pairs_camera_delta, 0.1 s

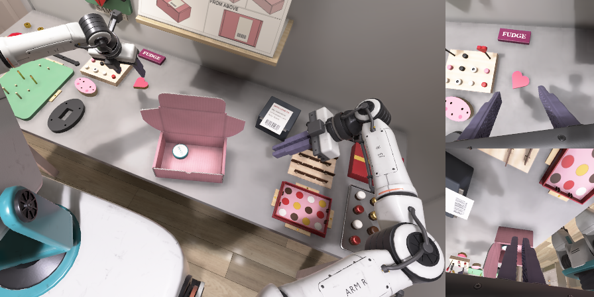R 160 8 760, -68 32 66, -8 86 -50, 9. L -320 -268 909, -1 10 100, 99 14 0, 74. Base. Camera 1601, 7 -49 -87

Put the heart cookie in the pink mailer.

R: position x=+0 y=+0 z=+0 grip=+1 | L: position x=+0 y=+2 z=+12 rotation rx=+0.1 ry=+0.0 rz=+0.0 | base forward=+0 left=+0 turn_left=+0.0
